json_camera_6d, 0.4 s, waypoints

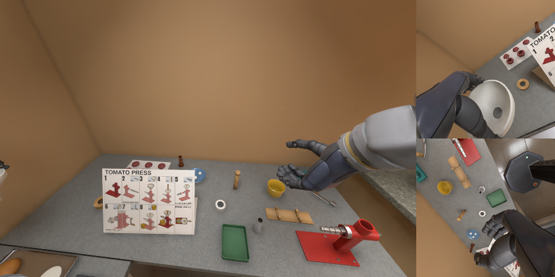R 202 45 337, -26 -19 95, 11 97 22, 42, tips 15 18 124, 21 76 125, 4 75 126, -12 76 122, -28 78 109. L -686 128 411, 1 82 58, -7 57 -82, 96, tips 15 19 119, 21 -109 123, 4 -106 125, -12 -103 123, -28 -101 104. Base. Camera 723, 1 -84 -54
{"right": {"position": [0.202, 0.045, 0.337], "rotation": [0.959, -0.159, 0.234, 0.106, 0.969, 0.225], "gripper": 0.042, "thumb": [0.015, 0.018, 0.124], "index": [0.021, 0.076, 0.125], "middle": [0.004, 0.075, 0.126], "ring": [-0.012, 0.076, 0.122], "little": [-0.028, 0.078, 0.109]}, "left": {"position": [-0.686, 0.128, 0.411], "rotation": [0.998, 0.034, -0.060, -0.069, 0.575, -0.815], "gripper": 0.096, "thumb": [0.015, 0.019, 0.119], "index": [0.021, -0.109, 0.123], "middle": [0.004, -0.106, 0.125], "ring": [-0.012, -0.103, 0.123], "little": [-0.028, -0.101, 0.104]}, "base": [0.000, 0.000, 0.000]}

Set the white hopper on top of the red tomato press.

{"right": {"position": [0.212, 0.047, 0.335], "rotation": [0.959, -0.155, 0.237, 0.101, 0.969, 0.226], "gripper": 0.042, "thumb": [0.015, 0.018, 0.124], "index": [0.021, 0.076, 0.125], "middle": [0.003, 0.076, 0.126], "ring": [-0.012, 0.075, 0.121], "little": [-0.028, 0.078, 0.109]}, "left": {"position": [-0.677, 0.124, 0.406], "rotation": [0.998, 0.039, -0.057, -0.070, 0.575, -0.815], "gripper": 0.096, "thumb": [0.013, 0.014, 0.120], "index": [0.020, -0.102, 0.126], "middle": [0.005, -0.104, 0.125], "ring": [-0.012, -0.101, 0.123], "little": [-0.028, -0.101, 0.104]}, "base": [-0.026, -0.081, -0.111]}
